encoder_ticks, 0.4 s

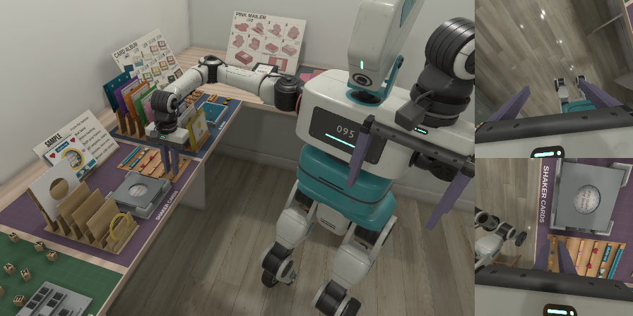R joints 78 86 -75 108 -89 93 0, 377 -453 889, 0 1 -100, 36 -93 -1, 20. L joints 156 27 -125 80 -36 104 -139, 399 187 1218, 0 0 -100, 0 -100 0, 128. Torso joints 310. Base. Camera 874 231 1603, -61 -49 -62, -65 75 4
2939,3026,1191,3275,1033,3104,2053,20,3823,2356,625,2962,1637,3231,471,128,310,0,0,2048

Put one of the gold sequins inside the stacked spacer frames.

2936,3024,1190,3281,1024,3104,2043,20,3823,2356,625,2962,1637,3231,471,128,310,0,0,2048
